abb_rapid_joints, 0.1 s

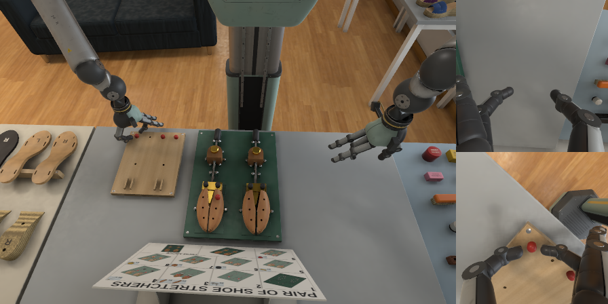R joints 68 90 -124 121 -38 -25 -26, 225 -435 6, 0 0 -100, -71 71 0, 26, tips 0 -23 129, 23 96 135, 0 20 130, -23 97 134. L joints 101 66 -125 126 -67 -11 58, 374 324 138, 0 0 -100, -2 100 0, 62, tips 0 41 145, 23 -102 129, 0 -39 146, -23 -102 129. Torso joints 901. Base. Camera 814 -42 775, -57 -5 -82, -5 100 -2
T_ROB_R: MoveAbsJ [68.3,89.7,-124.0,120.6,-38.4,-25.1,-26.3], vmax, fine, tool0;
T_ROB_R: g_MoveTo 25.6;
T_ROB_R: Set_thumb [0.0,-22.9,129.0];
T_ROB_R: Set_index [23.0,96.2,134.6];
T_ROB_R: Set_middle [0.0,20.4,130.3];
T_ROB_R: Set_ring [-23.0,97.4,133.7];
T_ROB_L: MoveAbsJ [100.7,66.2,-125.0,126.4,-66.7,-11.0,57.6], vmax, fine, tool0;
T_ROB_L: g_MoveTo 61.9;
T_ROB_L: Set_thumb [0.0,40.6,144.9];
T_ROB_L: Set_index [23.0,-102.3,129.5];
T_ROB_L: Set_middle [0.0,-39.0,146.5];
T_ROB_L: Set_ring [-23.0,-102.2,129.5];
Set_torso [900.7];
Set_base [0.0,0.0,0.0];

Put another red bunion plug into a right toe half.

T_ROB_R: MoveAbsJ [67.2,88.4,-124.6,119.4,-36.5,-25.1,-26.7], vmax, fine, tool0;
T_ROB_R: Set_thumb [0.0,-22.1,129.4];
T_ROB_R: Set_index [23.0,101.4,129.8];
T_ROB_R: Set_middle [0.0,20.1,130.2];
T_ROB_R: Set_ring [-23.0,101.7,129.4];
T_ROB_L: MoveAbsJ [100.7,66.2,-125.0,126.5,-66.7,-11.0,57.7], vmax, fine, tool0;
T_ROB_L: g_MoveTo 62.6;
T_ROB_L: Set_thumb [0.0,41.0,144.9];
T_ROB_L: Set_index [23.0,-102.5,129.4];
T_ROB_L: Set_middle [0.0,-39.2,146.5];
T_ROB_L: Set_ring [-23.0,-101.8,129.9];
